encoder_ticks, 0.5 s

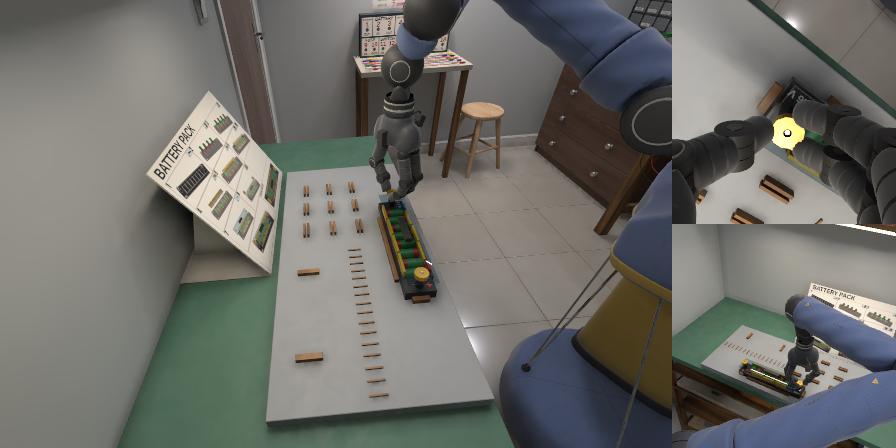R joints 2 118 3 128 -76 24 37, 489 -554 912, 0 -1 -100, -7 100 -1, 13, tips 0 -19 176, 15 16 177, -15 18 178. Torso joints 469. Base. Camera 930 -92 1332, -40 -66 -64, -83 55 -5
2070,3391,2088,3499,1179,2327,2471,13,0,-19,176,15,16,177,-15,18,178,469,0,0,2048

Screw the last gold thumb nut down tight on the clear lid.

2075,3403,2075,3505,1195,2329,3065,0,0,-13,174,15,13,177,-15,13,177,467,0,0,2048
